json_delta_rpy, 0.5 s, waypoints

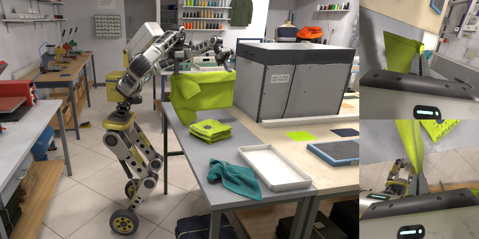R 321 -199 1194, -1 8 -100, 36 -93 -7, 4. L 608 -63 1190, 38 -60 -71, 21 -69 69, 4. Base. Camera 456 -1490 1457, -8 92 -38, 100 10 2

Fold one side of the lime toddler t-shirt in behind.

{"right": {"position": {"x": -9.3, "y": 25.0, "z": -43.0}, "rotation": {"roll": -4.8, "pitch": -0.9, "yaw": -1.0}, "grip": 0.01}, "left": {"position": {"x": -2.7, "y": 9.9, "z": -42.0}, "rotation": {"roll": 1.0, "pitch": 0.5, "yaw": -1.5}, "grip": 0.02}, "base": {"forward": 0.1, "left": 0.0, "turn_left": 0.0}}
